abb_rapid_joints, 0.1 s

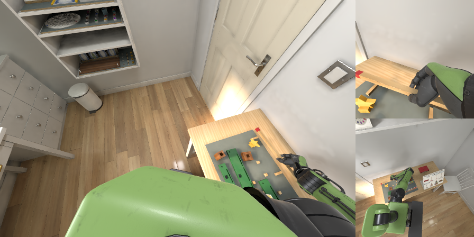R joints -44 70 99 -31 129, 351 -515 92, 35 22 -91, 50 -86 -1, 11, tips 15 32 124, 24 58 125, 6 58 125, -10 42 56. Torso joints 801. Base. Head 11 61. Camera 114 12 759, 48 10 -87, 20 -98 0
MoveAbsJ [-43.8,69.6,99.0,-30.8,129.1], vmax, fine, tool0;
g_MoveTo 10.7;
Set_thumb [15.4,31.9,123.9];
Set_index [24.3,57.5,125.1];
Set_middle [6.1,57.8,124.7];
Set_ring [-9.8,42.2,56.0];
Set_torso [801.2];
Set_base [0.0,0.0,0.0];
Set_head [11.4,60.6];

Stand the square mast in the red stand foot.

MoveAbsJ [-45.0,74.6,98.6,-33.7,128.7], vmax, fine, tool0;
g_MoveTo 0.0;
Set_thumb [17.3,50.5,117.3];
Set_index [22.3,48.0,121.3];
Set_middle [6.1,49.6,120.7];
Set_base [0.1,0.0,0.0];
